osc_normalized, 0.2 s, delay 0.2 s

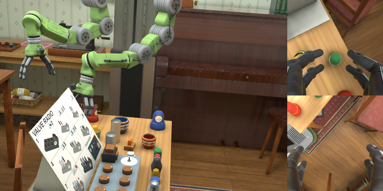R 450 -368 225, 7 9 -99, 75 -66 -1, 126, tips 18 -74 147, 18 74 147, -18 74 147, -18 -74 147. L 555 -131 91, 32 -14 -94, -41 -91 0, 49, tips 18 33 146, 18 -33 147, -18 -32 146, -18 32 146. Base. Camera 2008 366 759, -93 -13 -35, -16 99 6

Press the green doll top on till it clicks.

[0.000, 0.000, 0.000, 0.000, 0.000, 0.000, -1.00, 0.000, 0.000, 0.000, 0.000, 0.000, 0.000, 0.000, 0.000, 0.000, 0.000, 0.000, 0.000, 0.033, -0.015, -0.111, 0.000, 0.000, 0.000, 0.23, 0.000, 0.000, 0.000, 0.000, 0.000, 0.000, 0.000, 0.000, 0.000, 0.000, 0.000, 0.000, 0.000, 0.000, 0.000]
